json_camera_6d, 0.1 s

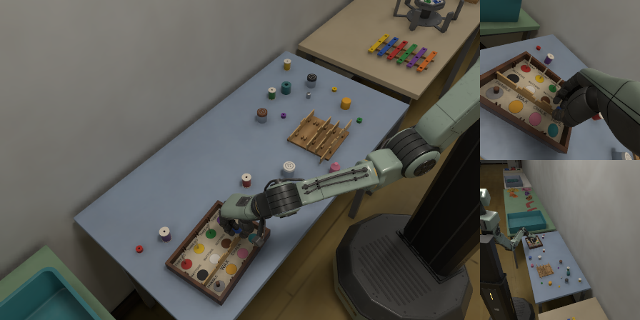R -5 203 1073, 4 64 76, -84 -39 37, 10, tips 19 42 148, 31 72 150, 7 71 149, -13 50 71. Base. Camera 1025, -4 -64 -77
{"arm": {"position": [-0.005, 0.203, 1.073], "rotation": [-0.534, 0.662, -0.525, -0.844, -0.385, 0.373], "gripper": 0.010, "thumb": [0.019, 0.042, 0.148], "index": [0.031, 0.072, 0.150], "middle": [0.007, 0.071, 0.149], "ring": [-0.013, 0.050, 0.071]}, "base": [0.000, 0.000, 0.000]}

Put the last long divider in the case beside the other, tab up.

{"arm": {"position": [0.025, 0.168, 1.084], "rotation": [-0.542, 0.659, -0.522, -0.839, -0.391, 0.378], "gripper": 0.012, "thumb": [0.019, 0.041, 0.148], "index": [0.031, 0.071, 0.150], "middle": [0.008, 0.072, 0.149], "ring": [-0.013, 0.048, 0.078]}, "base": [0.000, 0.000, 0.001]}
